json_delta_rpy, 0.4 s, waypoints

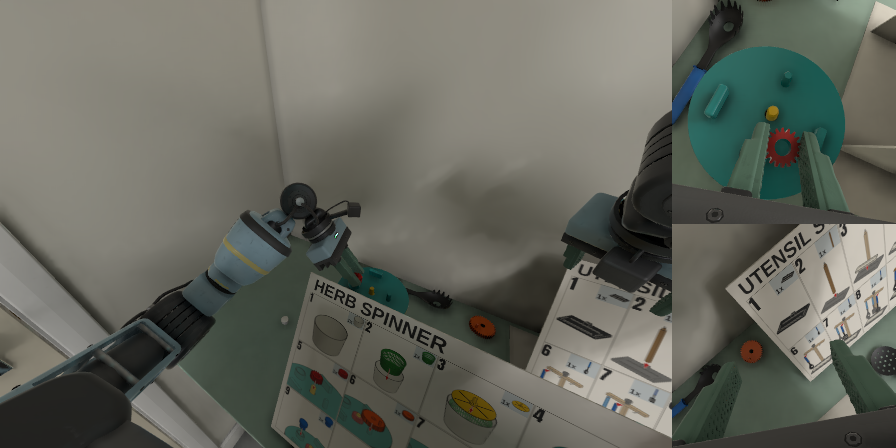R 514 -220 323, 44 -35 -83, -63 -78 -1, 74. L 552 124 162, 2 -61 -79, -100 -5 1, 25. Base. Head 21 34. Camera 198 32 546, 77 30 -56, 36 -93 0

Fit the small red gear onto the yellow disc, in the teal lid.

{"right": {"position": {"x": -0.1, "y": -0.1, "z": -0.1}}, "left": {"position": {"x": 15.2, "y": -34.4, "z": -14.4}, "rotation": {"roll": 0.1, "pitch": -0.3, "yaw": -11.5}, "grip": 0.00}, "base": {"forward": 0.0, "left": -0.1, "turn_left": 0.0}}
